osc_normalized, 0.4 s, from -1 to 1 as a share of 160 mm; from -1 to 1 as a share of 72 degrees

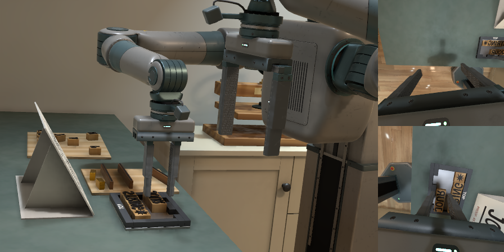R 512 78 55, 0 0 -100, 99 -17 0, 42. L 528 424 261, 0 0 -100, 0 -100 0, 128. Base. Camera 1073 1214 467, -47 -86 -20, -88 46 9

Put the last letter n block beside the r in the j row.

[-0.061, -0.624, 0.056, 0.001, -0.002, 0.030, 0.28, 0.000, -0.003, 0.001, 0.000, 0.000, 0.000, -1.00, 0.000, 0.000, 0.000]
